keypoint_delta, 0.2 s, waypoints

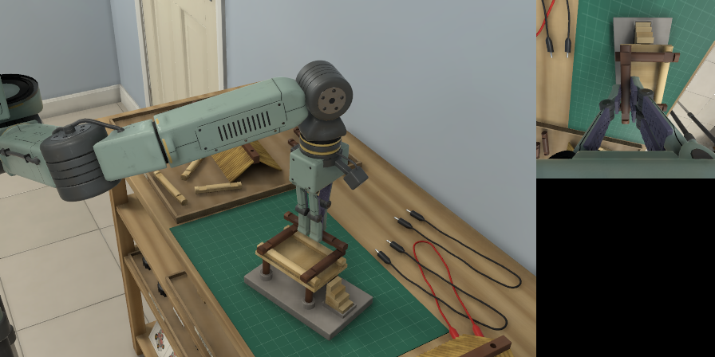R 86 658 834, 0 100 -1, -69 0 -73, 13. Base. Camera 779, 1 56 83, 100 -1 0

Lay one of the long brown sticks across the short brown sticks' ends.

R500502500491500491509500510 B500500500
